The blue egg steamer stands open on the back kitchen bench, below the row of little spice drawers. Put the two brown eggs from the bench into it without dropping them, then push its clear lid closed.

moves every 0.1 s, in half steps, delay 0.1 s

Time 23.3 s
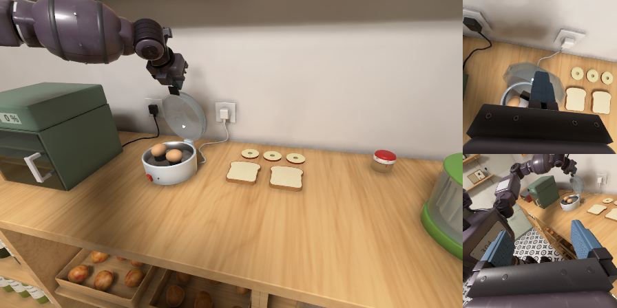C530 R541507253428507569569523569094e560568166 L458539422518571568597500475000e373493353

L456526433e451484462
L457534435500500500500
L460538436503500498500
L460546440506500499500
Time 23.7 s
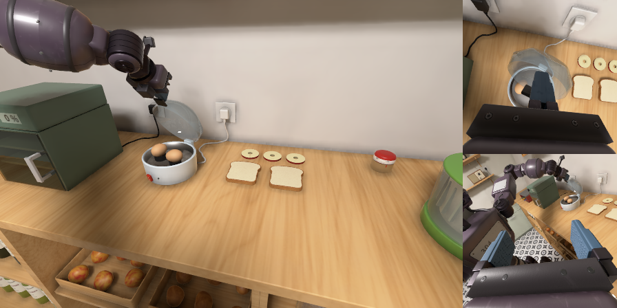C530 R541507253428507569569523569094e560568166 L449545408518570569597500475000e363489345

L463552445506500499500
L468558449506500499500
L470562452508502497500
L470564455508500497500
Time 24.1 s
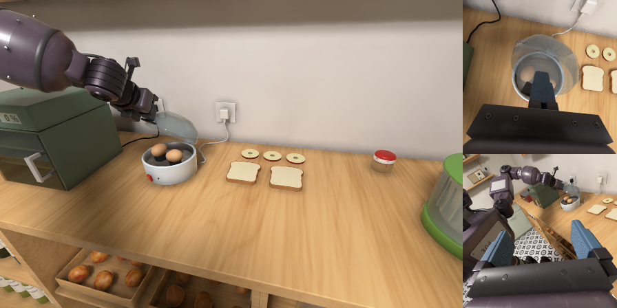C530 R541507253428507569569523569094e560568166 L443555399519567572597500475000e360487341

L472566459506500499500
L479562466506500499500
L484556475506500499500
L488548481504500500500
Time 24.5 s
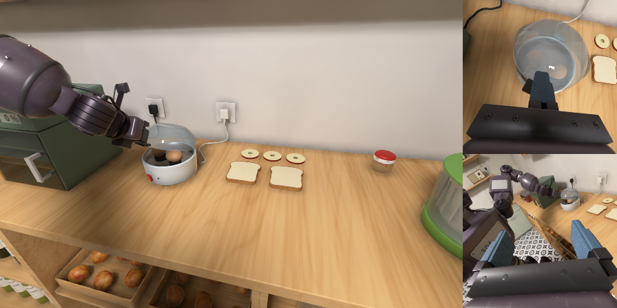C530 R541507253428507569569523569094e560568166 L438568391520562575597500475000e360487341

L490544485504500500500
L493536488
L495530492502500499500
L496528493502500499500
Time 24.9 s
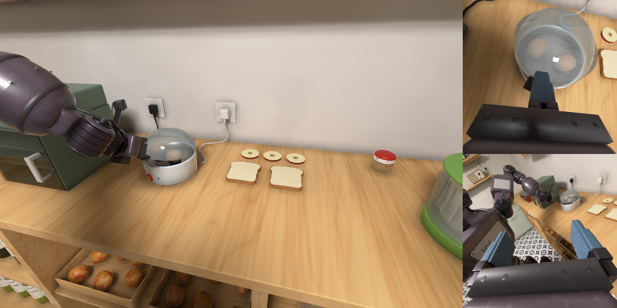C530 R541507253428507569569523569094e560568166 L436577388520560577597500475000e364490346

L496528493
L497524495503500501500
L496518498
L498510497
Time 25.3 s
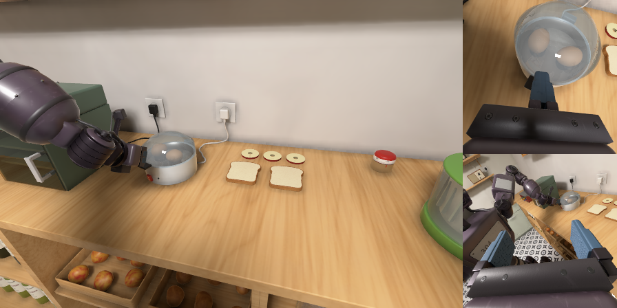C530 R541507253428507569569523569094e560568166 L435582387520559578597500475000e366492348

hold
L500500500
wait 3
L499474498e481492484
L498448497500500500516
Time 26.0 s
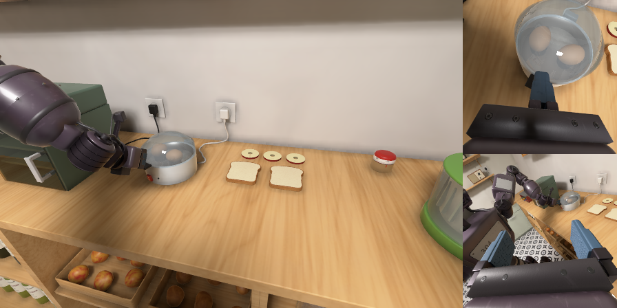C530 R541507253428507569569523569094e560568166 L435583386520559578597500475000e366492349

L498416497497500499500
L498400501494500501540
L503388508489500502540
L503388512488500503540e462470439
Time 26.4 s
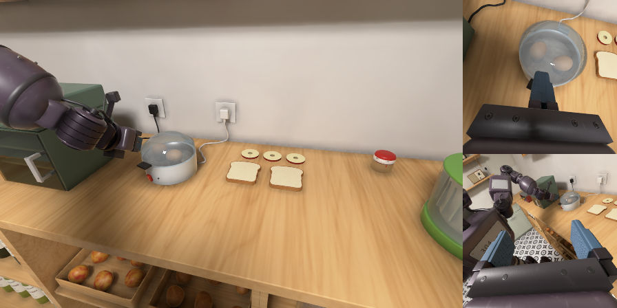C530 R541507253428507569569523569094e560567165 L435567386520560577597500475000e358486339

L503388517488500503540e470478448
L506394517488500503540e477482460
L504412514489500502540e488486472
L504434510491500501530e493492485
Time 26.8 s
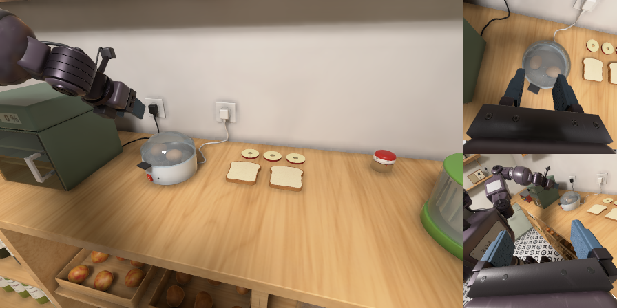C530 R541507253428507569569523569094e560568166 L435542389519568571597500475062e351480327

L501464506
L502488503498500501500
hold
L500500500
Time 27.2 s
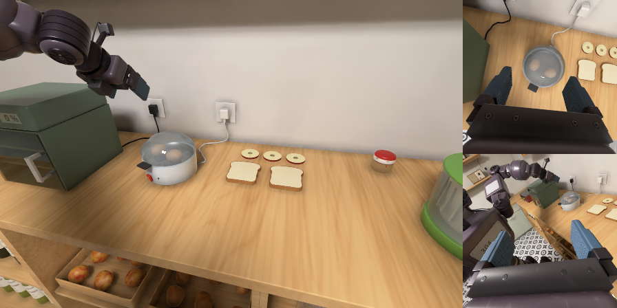C530 R541507253428507569569523569094e560568165 L436536390518571568597500475085e350479326

hold
hold
hold
hold
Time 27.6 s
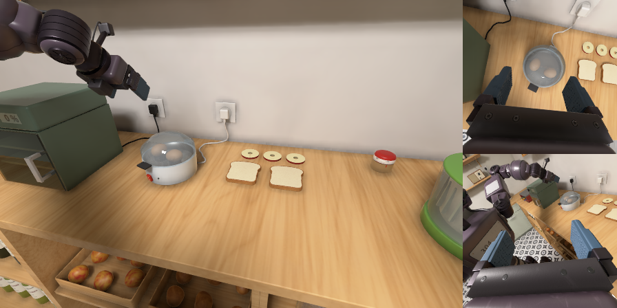C530 R541507253428507569569523569094e560567166 L436535390518570569597500475085e350479326

hold
hold
hold
hold
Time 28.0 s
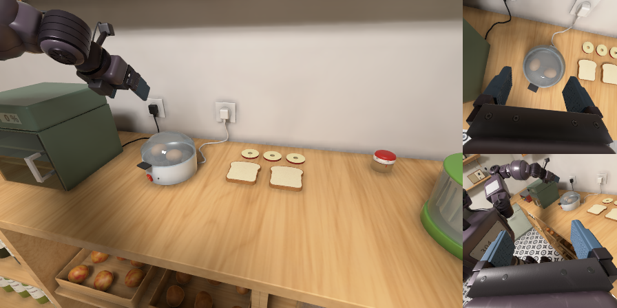C530 R541507253428507569569523569094e560567165 L436535390518570569597500475085e350479326

hold
hold
hold
hold
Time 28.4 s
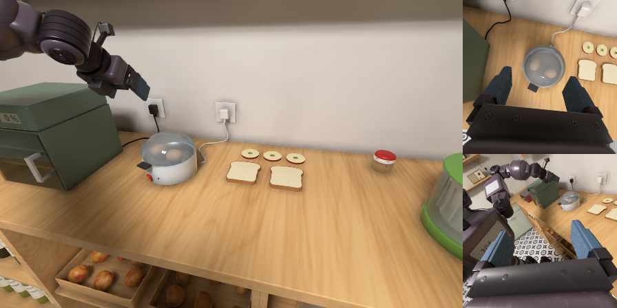C530 R541507253428507569569523569094e560567165 L436535390518571569597500475085e350479326

done
